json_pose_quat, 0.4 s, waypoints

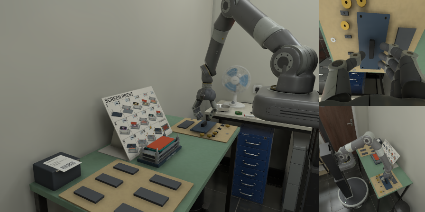R 475 -346 87, 0 1 -100, 100 -1 0, 37, tips 0 -31 175, 30 30 178, 0 30 178, -30 30 178. Base. Camera 89 968 481, 46 -85 -24, -88 -48 2
{"arm": {"position": [0.475, -0.346, 0.087], "rotation": [0.001, -0.712, -0.702, -0.004], "gripper": 0.037, "thumb": [0.000, -0.031, 0.175], "index": [0.030, 0.030, 0.178], "middle": [0.000, 0.030, 0.178], "ring": [-0.030, 0.030, 0.178]}, "base": [0.000, 0.000, 0.000]}

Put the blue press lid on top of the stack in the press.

{"arm": {"position": [0.475, -0.346, 0.069], "rotation": [0.000, -0.712, -0.702, -0.004], "gripper": 0.017, "thumb": [0.000, -0.015, 0.171], "index": [0.030, 0.020, 0.176], "middle": [0.000, 0.021, 0.176], "ring": [-0.030, 0.021, 0.176]}}
